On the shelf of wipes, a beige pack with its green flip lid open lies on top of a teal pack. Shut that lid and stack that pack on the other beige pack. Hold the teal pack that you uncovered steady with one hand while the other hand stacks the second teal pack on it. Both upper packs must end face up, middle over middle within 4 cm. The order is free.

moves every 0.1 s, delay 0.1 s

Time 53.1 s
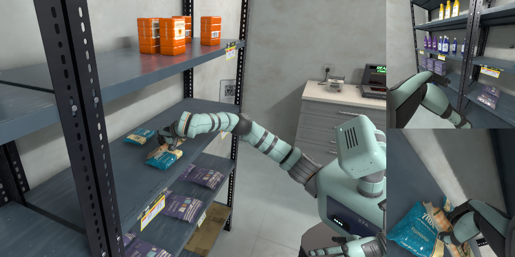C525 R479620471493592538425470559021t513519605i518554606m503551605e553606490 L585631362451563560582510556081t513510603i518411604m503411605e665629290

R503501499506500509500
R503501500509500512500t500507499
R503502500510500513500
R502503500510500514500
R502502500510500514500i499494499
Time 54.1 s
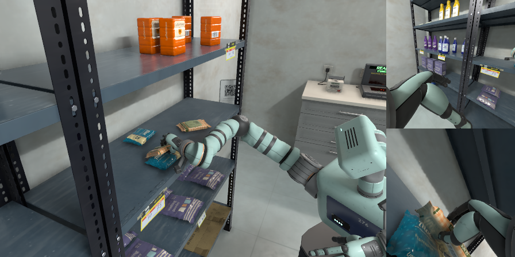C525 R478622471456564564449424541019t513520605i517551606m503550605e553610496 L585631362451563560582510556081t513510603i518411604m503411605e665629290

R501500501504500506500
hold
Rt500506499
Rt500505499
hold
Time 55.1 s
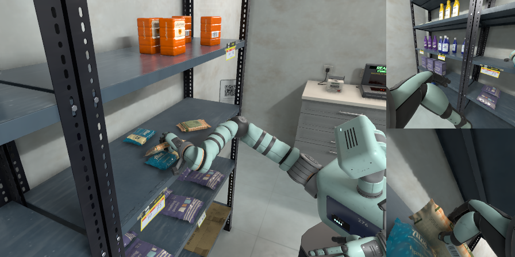C525 R476619472451555568457417536017t513519605i517549606m503548605e552611495 L585631362451563560582510556081t513510603i518411604m503411605e665629290

R497485503
R498489502
hold
hold
hold
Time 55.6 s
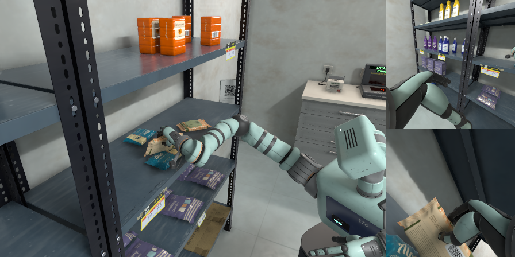C525 R475614473451555568457417536018t513519605i518550606m503549606e553609495 L585631362451563560582510556081t513510603i518411604m503411605e665629290

R502498500
hold
hold
hold
hold
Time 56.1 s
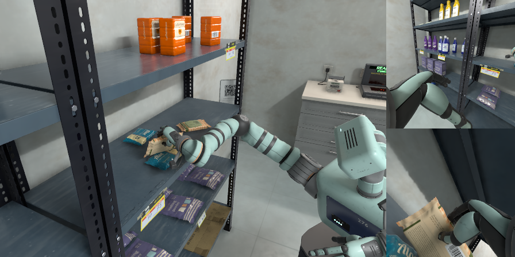C525 R475614473451555568457417536018t513519605i518550606m503550606e553609495 L585631362451563560582510556081t513510603i518411604m503411605e665629290

hold
hold
hold
hold
hold
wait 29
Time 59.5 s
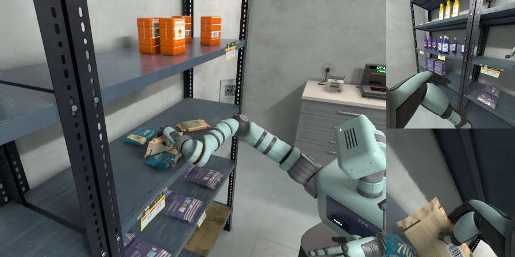C525 R475614473451555568457417536018t513519605i518550606m503550606e553609495 L585631362451563560582510556081t513510603i518411604m503411605e665629290

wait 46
Rt500506499i500497499
Rt500510498i500494498m501496498
Rt501512498i500493498
Rt501512498
hold
hold
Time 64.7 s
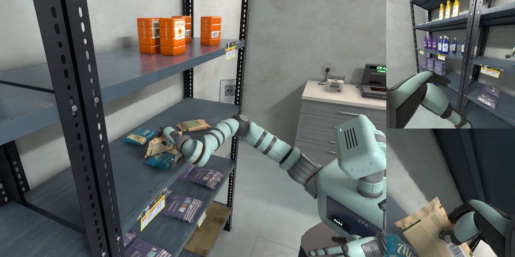C525 R475614473451555568457417536015t513521605i518548605m504550606e553609495 L585631362451563560582510556081t513510603i518411604m503411605e665629290

R501493501501500501500m500495498
R500488501502501502500
R500486501503501503500t501510498
R500486501503501503500
R500486502502501503500
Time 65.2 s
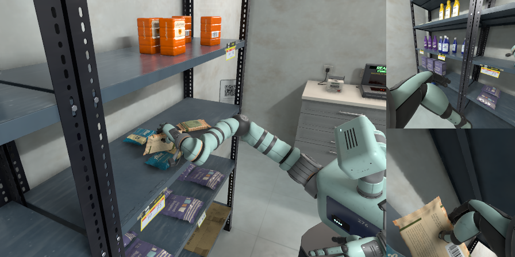C525 R474610473450552570460415534014t513521605i518547605m504547605e553608494 L585631362451563560582510556081t513510603i518411604m503411605e665629290

R501487502502501502500t500512497i499495498
R501491502m500498499
hold
Rt500511498i500496499
hold
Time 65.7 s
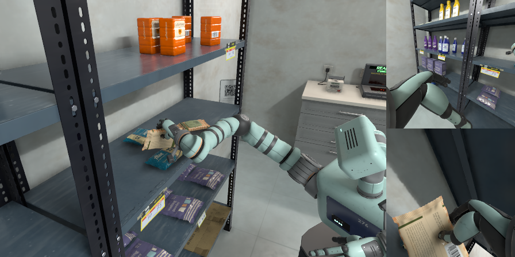C525 R474606473450549571462414533014t514521605i517547605m504547605e553608493 L585631362451563560582510556081t513510603i518411604m503411605e665629290

hold
hold
hold
R500500503500500501500
hold
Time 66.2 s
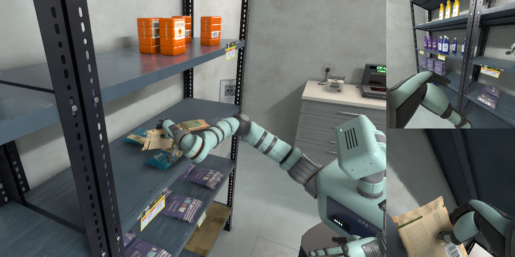C525 R474605473450549571462414533015t513520605i518547605m504547605e553608493 L585631362451563560582510556081t513510603i518411604m503411605e665629290

hold
hold
hold
hold
hold
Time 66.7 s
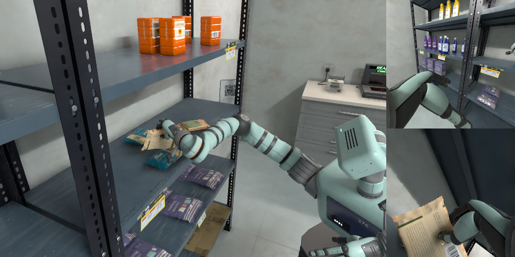C525 R474606473450549571462413533015t513520605i518547605m504547605e553608493 L585631362451563560582510556081t513510603i518411604m503411605e665629290

hold
hold
hold
Ri500495498
hold
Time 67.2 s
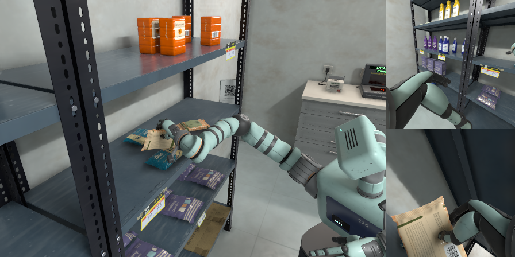C525 R474606473450549571462413533015t513520605i518547605m504547605e553608493 L585631362451563560582510556081t513510603i518411604m503411605e665629290

hold
hold
hold
hold
hold
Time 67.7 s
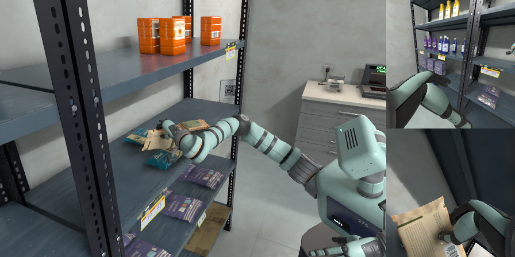C525 R474606473450549571462413533014t513520605i518547605m504547605e553608493 L585631362451563560582510556081t513510603i518411604m503411605e665629290

hold
hold
Rt500514497i499495498
hold
hold
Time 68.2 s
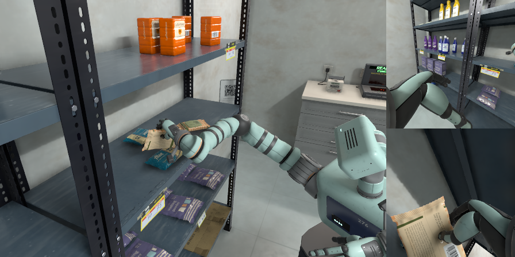C525 R474606473450549571462413533014t513520605i518546605m504547605e553608493 L585631362451563560582510556081t513510603i518411604m503411605e665629290

Rt501513497
Rm500497499
hold
Rt501512498i500496499m500498499
hold
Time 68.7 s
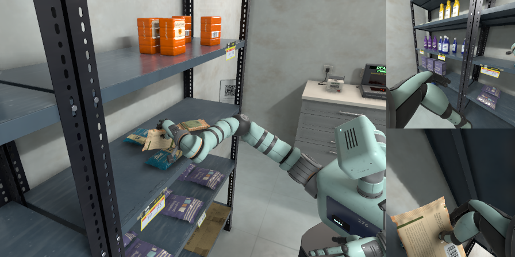C525 R474606473450549571462413533014t512520605i517546605m504547605e553608493 L585631362451563560582510556081t513510603i518411604m503411605e665629290

Rt501513497
Rt501514497i500494498m500497499
hold
hold
hold
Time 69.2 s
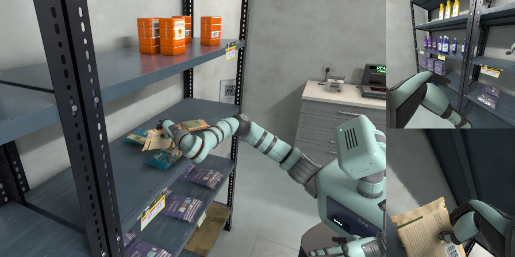C525 R474606473450549571462413533014t512520605i518546605m504547605e553608493 L585631362451563560582510556081t513510603i518411604m503411605e665629290

hold
hold
hold
hold
hold
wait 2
